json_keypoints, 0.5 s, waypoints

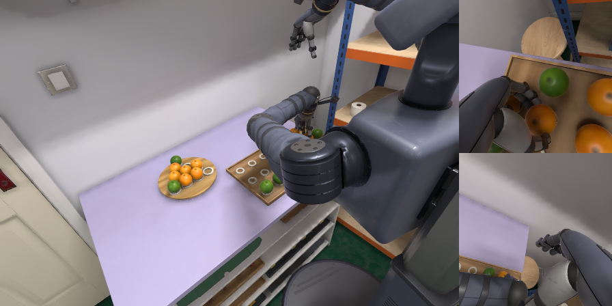R 500 -60 453, 0 0 -100, 100 0 0, 96, tips 15 -12 123, 21 106 124, 4 106 125, -13 107 122, -28 104 102. L 529 -144 51, -31 15 -94, -85 39 35, 43, tips 15 -19 124, 23 -77 125, 7 -76 125, -10 -40 63, -21 -39 57. Base. Camera -197 464 706, 75 -23 -62, -38 -92 -11
{"right": {"points": [500.5, -60.1, 572.5, 442.4, -60.1, 452.6, 558.4, -60.2, 452.5], "thumb": [14.9, -12.0, 123.1], "index": [21.1, 105.7, 124.2], "middle": [3.9, 106.3, 125.3], "ring": [-12.5, 106.7, 121.6], "little": [-28.2, 104.4, 102.2]}, "left": {"points": [566.2, -161.2, 163.7, 501.7, -131.3, 62.0, 555.4, -156.1, 40.2], "thumb": [15.3, -18.8, 124.2], "index": [23.4, -77.1, 125.3], "middle": [6.5, -76.5, 124.9], "ring": [-9.6, -39.9, 63.3], "little": [-20.8, -38.7, 57.1]}, "base": [0.0, 0.0, 0.000]}

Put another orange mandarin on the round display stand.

{"right": {"points": [500.2, -60.0, 572.8, 442.2, -60.0, 452.8, 558.2, -60.1, 452.7]}, "left": {"points": [583.4, -97.2, 223.5, 527.2, -67.9, 118.9, 566.3, -88.2, 102.8], "thumb": [16.3, -35.1, 121.3], "index": [22.4, -67.2, 124.2], "middle": [5.5, -65.5, 122.9], "ring": [-9.5, -39.9, 58.5], "little": [-20.4, -38.8, 53.5]}}
